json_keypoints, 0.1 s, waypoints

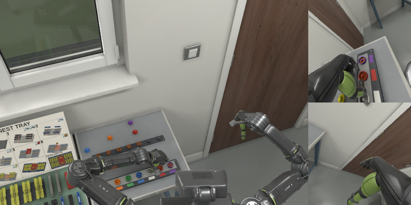R 452 -280 1038, 0 0 -100, 100 0 0, 96, tips 15 -12 123, 21 106 124, 4 106 125, -13 107 122, -28 104 102. L 388 109 824, -1 0 -100, -57 82 1, 16, tips 17 -24 107, 18 -66 108, 6 -44 68, -10 -41 60, -22 -40 55. Base. Camera -444 207 2406, 62 -5 -78, -8 -100 0
{"right": {"points": [452.4, -280.0, 1158.3, 394.1, -279.8, 1038.5, 510.1, -279.9, 1038.2], "thumb": [15.0, -12.0, 123.1], "index": [21.1, 105.7, 124.2], "middle": [4.0, 106.3, 125.3], "ring": [-12.5, 106.7, 121.6], "little": [-28.1, 104.4, 102.2]}, "left": {"points": [388.7, 108.4, 943.5, 377.5, 123.3, 823.7, 397.9, 94.1, 823.4], "thumb": [17.0, -24.2, 107.3], "index": [17.6, -66.0, 108.0], "middle": [6.4, -43.5, 67.7], "ring": [-10.3, -41.5, 60.3], "little": [-22.0, -40.5, 55.1]}, "base": [0.0, 0.0, 0.000]}

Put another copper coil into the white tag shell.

{"right": {"points": [452.2, -280.1, 1158.3, 394.1, -280.0, 1038.4, 510.1, -280.1, 1038.2]}, "left": {"points": [441.5, 144.1, 963.5, 427.5, 159.6, 843.7, 453.8, 129.7, 843.4], "thumb": [17.2, -22.7, 106.8], "index": [16.8, -70.8, 108.0], "middle": [6.4, -43.4, 74.1], "ring": [-10.3, -41.5, 63.3], "little": [-21.9, -40.5, 56.9]}, "base": [-0.2, 0.0, 0.000]}
